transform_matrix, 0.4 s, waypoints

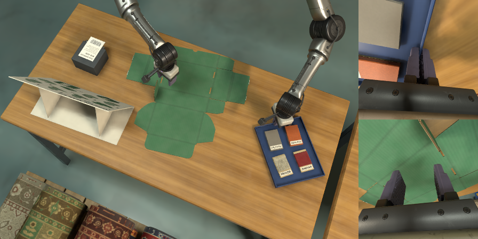R 520 -31 118, 0 0 -100, -28 -96 0, 50. L 460 468 21, 0 0 -100, -77 -64 -1, 4. Base. Camera 1174 362 1449, -35 -18 -92, -44 90 -1
right matrix: 0.960 -0.280 0.000 0.520 -0.280 -0.960 -0.004 -0.031 0.001 0.004 -1.000 0.118; gripper: 0.050
left matrix: 0.639 -0.769 0.004 0.460 -0.769 -0.639 0.003 0.468 0.000 -0.006 -1.000 0.021; gripper: 0.004
base: 0.000 0.000 0.000

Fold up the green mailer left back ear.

right matrix: 0.960 -0.280 0.000 0.520 -0.280 -0.960 -0.004 -0.031 0.002 0.004 -1.000 0.118
left matrix: 0.564 -0.826 0.002 0.432 -0.826 -0.564 0.001 0.456 0.001 -0.002 -1.000 0.021; gripper: 0.000
